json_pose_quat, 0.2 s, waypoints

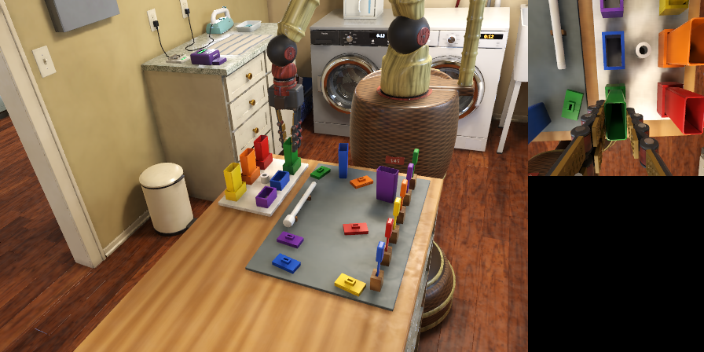R 417 -290 110, 0 1 -100, -9 -100 -1, 25. Base. Camera 1490 108 708, -77 -36 -53, -36 93 -10
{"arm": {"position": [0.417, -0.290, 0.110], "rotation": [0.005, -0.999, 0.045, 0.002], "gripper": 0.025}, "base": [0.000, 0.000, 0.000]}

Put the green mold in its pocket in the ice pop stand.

{"arm": {"position": [0.417, -0.290, 0.105], "gripper": 0.020}}
